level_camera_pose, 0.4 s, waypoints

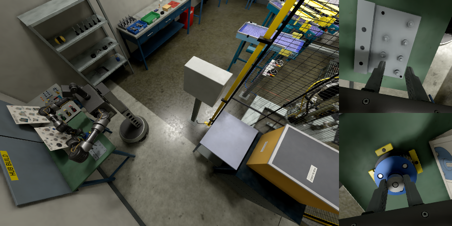R -1197 1316 363, 0 100 0, -80 0 -60, 31. L -978 1269 211, 0 100 0, 65 0 76, 38. Base. Camera 2245, -8 90 43, 100 9 0
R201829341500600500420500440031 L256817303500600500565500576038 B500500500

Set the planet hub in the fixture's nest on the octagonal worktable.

R201829341500600500420500440071 L255817303500600500581500559038
